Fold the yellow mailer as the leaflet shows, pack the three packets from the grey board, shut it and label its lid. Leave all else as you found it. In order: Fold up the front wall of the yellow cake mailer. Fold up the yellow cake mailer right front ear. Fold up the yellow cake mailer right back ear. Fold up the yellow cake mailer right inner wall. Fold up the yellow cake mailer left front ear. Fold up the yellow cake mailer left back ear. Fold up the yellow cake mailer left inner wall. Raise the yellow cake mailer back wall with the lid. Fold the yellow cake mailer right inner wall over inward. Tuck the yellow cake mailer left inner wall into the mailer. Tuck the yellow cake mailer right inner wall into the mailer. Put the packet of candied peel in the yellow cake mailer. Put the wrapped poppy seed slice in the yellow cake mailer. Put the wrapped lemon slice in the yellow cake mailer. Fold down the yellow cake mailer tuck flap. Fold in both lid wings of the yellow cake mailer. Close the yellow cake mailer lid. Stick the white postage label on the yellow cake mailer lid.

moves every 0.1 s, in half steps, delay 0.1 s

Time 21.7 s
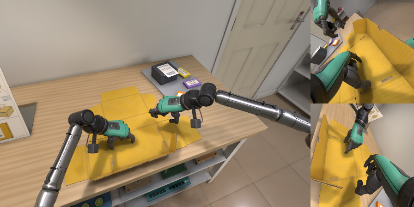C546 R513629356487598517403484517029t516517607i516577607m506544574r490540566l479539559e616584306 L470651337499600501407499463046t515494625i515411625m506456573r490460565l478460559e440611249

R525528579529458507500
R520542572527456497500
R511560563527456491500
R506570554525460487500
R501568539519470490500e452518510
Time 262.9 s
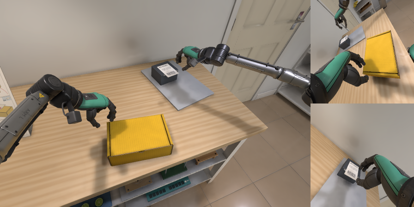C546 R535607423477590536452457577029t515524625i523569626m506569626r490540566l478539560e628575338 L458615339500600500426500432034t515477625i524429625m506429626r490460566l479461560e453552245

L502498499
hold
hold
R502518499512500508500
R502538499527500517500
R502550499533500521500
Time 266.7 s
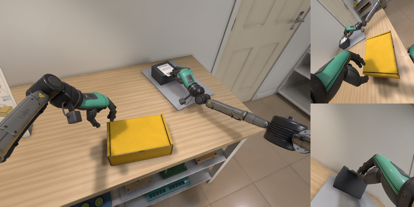C546 R528629434452542577478409536000t515539625i524552626m506553626r490540566l478539560e611610328 L458614339500600500426500432034t515477625i524429625m506429626r490460566l479461560e453552244

Rt501508497i499497498m499497498l501501497
Ri499495499m499495498r500500497l501500497
R501496497r500500497
R501486497l500500498
R503478497r500500497l500500498
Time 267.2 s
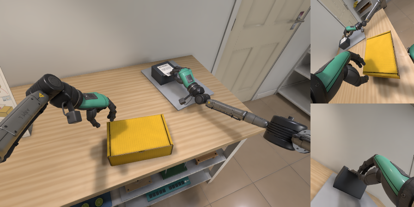C546 R528629434452542577478409536000t515540624i523553625m506553625r490540562l479539556e611610328 L458614339500600500426500432034t515477625i524429625m506429626r490460566l479461560e453552244

R503472497
R504468494m500496498r500501497l500501498
R504458494
R504450494r500501498l500501498
R503444492
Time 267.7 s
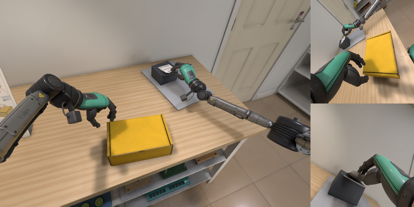C546 R529622433452542577478409536000t515541624i523552625m506552625r490541558l479540553e615611327 L458614339500600500426500432034t515477625i524429625m506429626r490460566l479461560e453552244

R505442491
R507442491r499501499l500501499
R505452491
hold
R500494500r500502499
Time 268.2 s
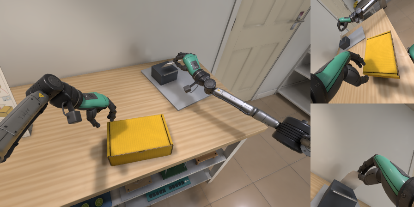C546 R530607431452542577478409536000t515541624i523552625m506552625r490542557l478542551e619611326 L458614339500600500426500432034t515477625i524429625m506429626r490460566l479461560e453552244

hold
hold
hold
R490496472500502500500 L504498500t500497500i500502500m500503500
R475492441499506498500 L510500502t500496499i499501500m500502499
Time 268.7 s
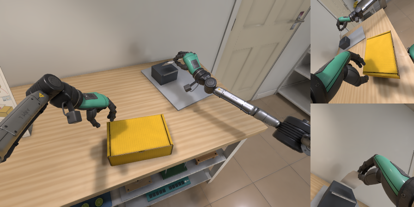C546 R530606431452542577478409536000t515541624i523552625m506552625r490543556l478542551e619611327 L458614339500600500426500432034t515477625i524429625m506429626r490460566l479461560e453552244

R466492419499508498500 L508500503501502502500t500491498i499504499m500504498r500499498l500499498
R463492407497510499500 Lt500499500i500501500m500501500r500499500l500500499
R459494402497510499500 L500498500500500500500t500495500i500503500m500503500r500500499l500500499
R459492402497510499500e488516488 Lt501492498i500504499m500504499r500500497l500500497
R459490402497510499500e480518489 Lt500502500i500501500m500499500r500500501l500500501
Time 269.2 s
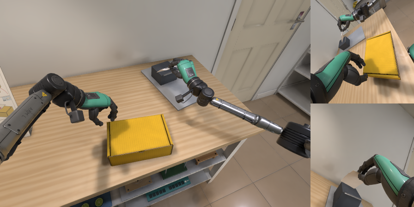C546 R522605410458544580480410539000t515541624i523552625m506552625r490543556l478542551e622615323 L459614339500600500426500433025t515472624i524432625m506433625r490460565l479461559e454552245

R459490402497510497500e470524485
R459494402497512497500e459528480 Li500498501r500500502l500500502
R457494403499512498500e452526479 Lr500500501l500500501
R457502403499510498500 Li500499500
R459504402497510499500
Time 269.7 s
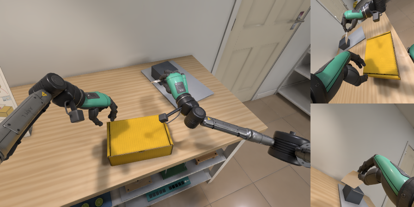C546 R511603384467547582483412543000t515541624i523552625m506552625r490543556l478542551e614621319 L459614339500600500426500433027t515474624i524432625m506432625r490460566l479461559e454552245

R459504402498510501500
R459504402498510501500e438520466
R459506404497512499500e435516465
R460504406497512499500e433514461
R464504415497508499500
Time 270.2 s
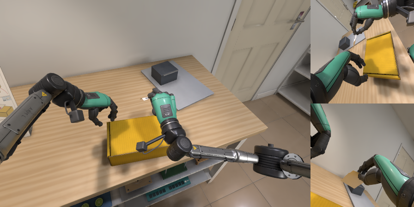C546 R500605357476549584487413547000t515541624i523552625m506552625r490543556l478542551e598627309 L459614339500600500426500433027t515474624i524432625m506432625r490460566l478461560e454552245

R471502432499506498500
R484502461499504498500
Rt500506498
hold
hold
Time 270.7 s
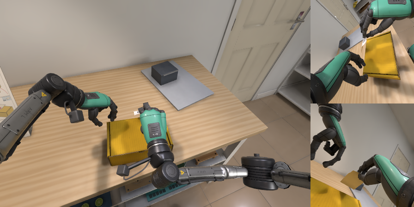C546 R494606343481550585489413549000t515541624i523552625m506552625r490543556l478542551e587629302 L459614339500600500426500433027t515474624i524432625m506432625r490460566l478461560e454552245

hold
hold
hold
hold
R499516492498500501500
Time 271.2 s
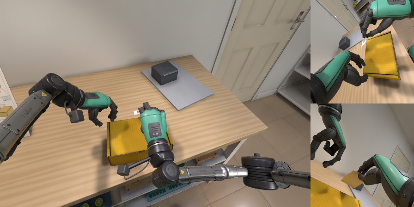C546 R494606343481550584489413549000t515541624i523552625m506552625r490543556l478542551e587629302 L459614339500600500426500433027t515474624i524432625m506432625r490460566l478461560e454552245

R497534484496500500500
R498540479
R498538479496500500500
R500532478495500498500
R503528477495500498500
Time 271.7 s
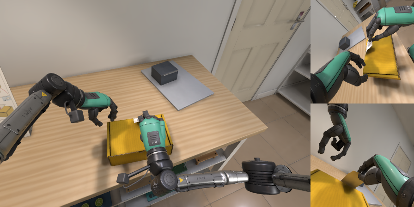C546 R493614339481552583489415551000t515541624i523552625m506552625r490543556l478542551e588631299 L459614339500600500426500433027t515474624i524432625m506432625r490460566l478461560e454552245

R506524478495500498500
R506522478496500500500
R505522481496500500500
R504520483e505502496
R505520485497500499500
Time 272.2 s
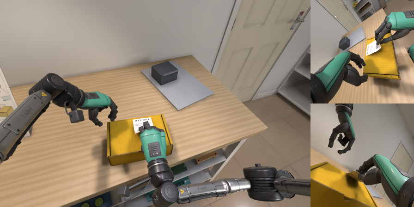C546 R494621333481556581488417555000t515541624i523552625m506552625r490543556l478542551e589633295 L459614339500600500426500433027t515474624i524432625m506432625r490460566l478461560e454552245

R505520487497500499500i499495498
R503520488497500499500
R502516490497500499500
hold
R501502497
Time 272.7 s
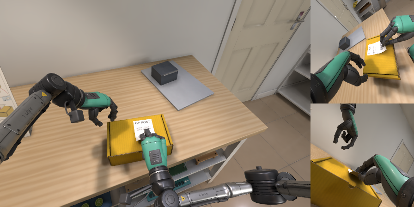C546 R495626330482558579487419557000t515540624i523552625m506552625r490543556l478542551e590634294 L459614339500600500426500433027t515474624i524432625m506432625r490460566l478461560e454552245

hold
hold
hold
hold
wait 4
R499500498
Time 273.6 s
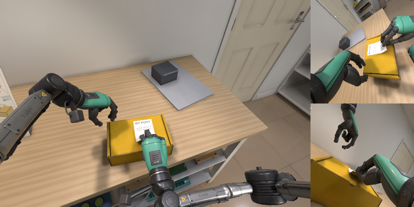C546 R495627330482558579487419557000t515540624i523552625m506552625r490543556l478542551e591634293 L459614339500600500426500433027t515474624i524432625m506432625r490460566l478461560e454552245

R496500495500498500500 B500500497
R492498492 B500500494
R487498490500496500500 B500500491
R484500487500494500500 B500500488
R480500484500494500500 B500500485
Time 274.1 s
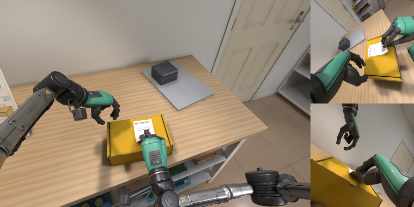C546 R495627330482558579487419557000t515540624i523552625m506552625r490543556l478542551e591634293 L461614342500600500425500434027t515474624i524432625m506432625r490460566l478461560e454552247

R480498483500494500500 B500500483
R476498480500492500500 B500500481
R474500479500492500500 B500500480
R473500477500492500500 B500500479
R473498477500490500500 B500500478
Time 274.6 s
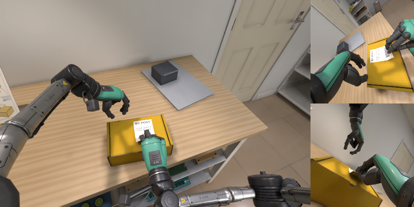C546 R495627330482558579487419557000t515540624i523552625m506552625r490543556l478542551e591634289 L469614349500600500420500440027t515474624i524432625m506432625r490460566l478461560e455552254

R470498476500490500500 B500500477
R470498476500490500500 B500500477
R473498477500490500500 B500500478
R474500479500492500500 B500500479
R474500480500492500500e487494501 B500500481
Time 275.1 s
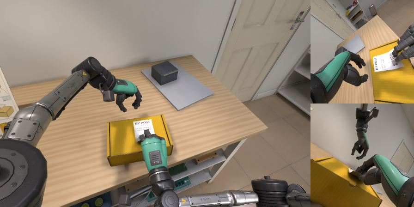C546 R495627330482558579486419557000t515540624i523552625m506552625r490543556l478542551e592633286 L480614357500600500415500447027t515474624i524432625m506432625r490460566l478461560e458552264

R477500482500492500500e490494502 B500500482
R482498484498494501500e491498499 B500500484
R486500487498496501500 B500500487
R487500490500496500500 B500500490
R491498493 B500500493
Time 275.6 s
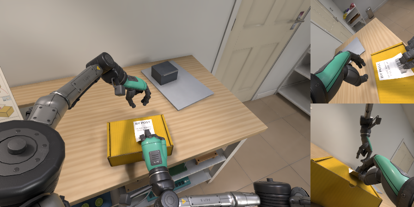C546 R495627330482559579487419557000t515540624i523552625m506552625r490543556l478542551e592632284 L487614362500600500412500452027t515474624i524432625m506432625r490460566l478461560e460552271

R496498495 B500500496
hold
hold
L503514477500490500500
L507528456500478500500
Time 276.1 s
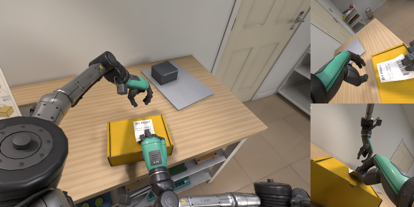C546 R495627330482559579487419557000t515540624i523552625m506552625r490543556l478542551e592632283 L489615362500600500412500452027t515474624i524432625m506432625r490460566l478461560e460552272

L509534444500474500500
L510536446500474500500
L510540463500482500500
L510540483
L507534495499498498500
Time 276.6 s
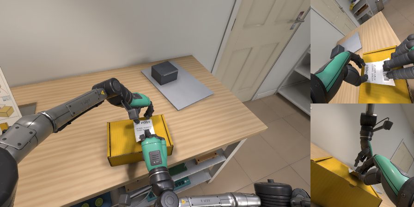C546 R495627330482558579487419557000t515540624i523552625m506552625r490543556l478542551e592632283 L491625350499600500424500435027t515474624i524432625m506432625r490460566l478461560e453547261

L502526499
L500520500
L500518500
L502518499
L501522497
